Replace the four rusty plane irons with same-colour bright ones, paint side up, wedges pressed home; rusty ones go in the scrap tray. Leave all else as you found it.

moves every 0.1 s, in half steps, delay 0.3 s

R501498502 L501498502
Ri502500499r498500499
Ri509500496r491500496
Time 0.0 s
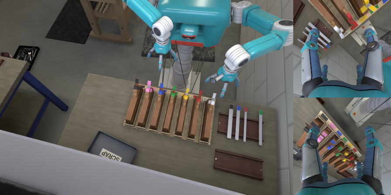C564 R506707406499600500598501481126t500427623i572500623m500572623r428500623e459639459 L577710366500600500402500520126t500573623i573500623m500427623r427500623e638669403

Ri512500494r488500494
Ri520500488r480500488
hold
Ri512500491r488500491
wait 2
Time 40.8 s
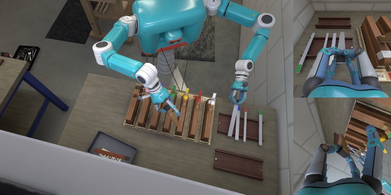C564 R510707333540583462570499572015t500485622i575500622m500513621r424500622e435683399 L605750357480548415423438483001t500508618i509500619m500493619r494500618e654711463

L420424536509476501500
L418428537509478501500
L414432538508480499500
L415438540508480499500e429446452
L411440541506482500500e421446454
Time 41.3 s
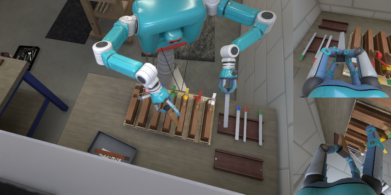C564 R510707333540583462570499572015t500485622i575500622m500513621r424500622e435683399 L587731365497555416429440463001t500508618i509500619m500493618r494500618e646703454

L411442541506484500500e415444461
L410442540506484500500e410438469
L408442540504484500500e404440476
L407442543504484500500
L411444541506484500500
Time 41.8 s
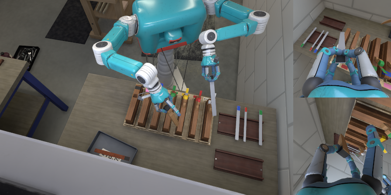C564 R510707333540583462570499572015t500485622i575500622m500513621r424500622e435683399 L562714376512561422438443446001t500508618i509500619m500493618r494500618e621685440

L416446539506484500500e403436508
L423450535504486500500e410422527
L444460527503490501500e433442527
L464476518
L486488507500498500500
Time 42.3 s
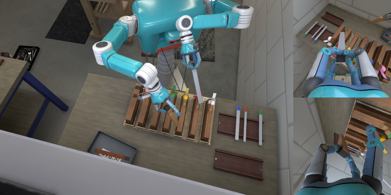C564 R510707333540583462570499572015t500485622i575500622m500513621r424500622e435683399 L540701386522565428446447435001t500508618i509500619m500493619r494500618e599673438

hold
hold
hold
B500500497
B499500488
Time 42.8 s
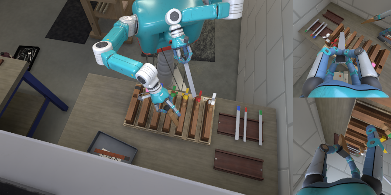C564 R510707333540583462570499572015t500485622i575500622m500513621r424500622e435683399 L532696390526567430450448431001t500508618i509500619m500493618r494500618e589665442

Rt500531476m500460459 L499498503 B499500474
R495496504 L496496506 B499500459
L495496504 B498498449
B497497440
R498498501 B497495432
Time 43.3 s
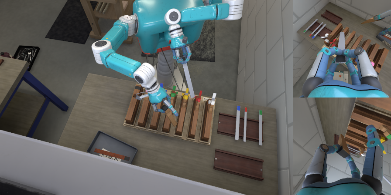C564 R505707334539583461572499569015t500485622i575500622m500513621r424500622e432683402 L529696389524567429448448433001t500508618i509500619m500493618r494500618e588665440

L498498501 B498493427
B497490425
B497488425
B496485426
B496482433
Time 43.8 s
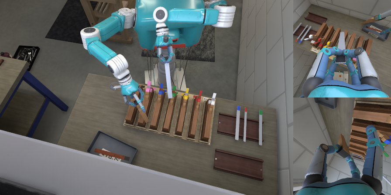C564 R470707343529583453586499552015t500485622i575500622m500514621r424500622e414683425 L506696392507566426434447446001t500508618i509500619m500493618r494500618e575665428

B495479441
B495477449
B495475458
L501496502 B496473468
B497471479
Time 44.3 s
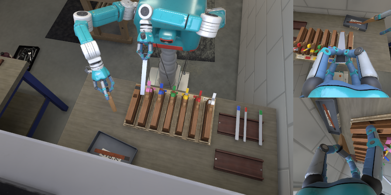C564 R432707362515583447597499526015t500485622i575500622m500514621r424500622e400683459 L480696399487567427422448467001t500508618i509500619m500493618r494500618e555665414

R503496501
L503496503
hold
hold
hold
